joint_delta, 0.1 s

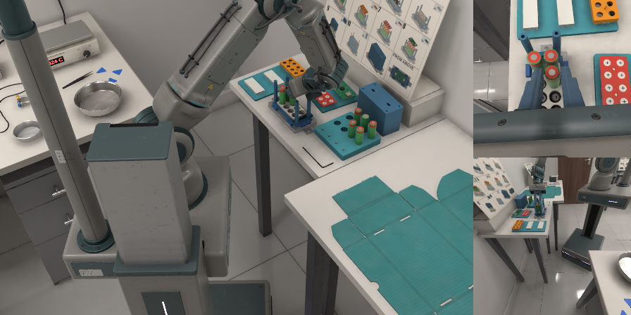R joints 63 40 9 115 64 45 -142, 448 -302 886, 61 36 -71, 51 -86 0, 21. Torso joints 524. Base. Camera -835 -232 1899, 71 6 -70, 2 -100 -6

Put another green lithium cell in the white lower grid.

R493469492504483510536500 B500500500
